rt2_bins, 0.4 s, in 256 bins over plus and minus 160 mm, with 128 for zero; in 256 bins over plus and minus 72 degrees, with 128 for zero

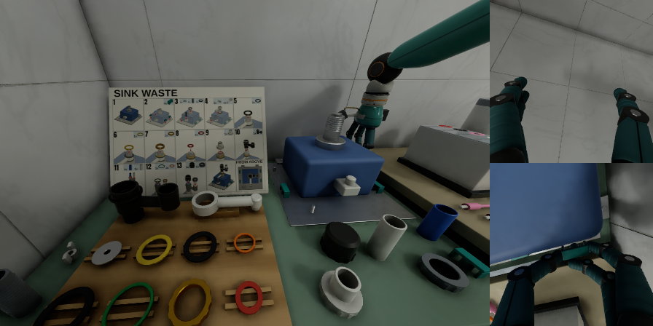R 456 -593 61, 1 -4 -100, 82 -57 3, 18, tips 0 -19 144, 12 30 147, -12 2 139. L 357 34 901, 91 40 -10, 0 -22 -97, 126, tips 0 75 145, 12 -74 147, -12 -74 147. Base. Head -27 29. Camera 186 -42 283, 78 -40 -48, -46 -89 0

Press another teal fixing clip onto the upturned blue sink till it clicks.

0 128 128 113 128 128 128 249 128 128 128 128 128 128 128 128 128 128 128 128 128 128 128 0 128 128 128 128 128 128 128 128 128 128 128 128 128 128
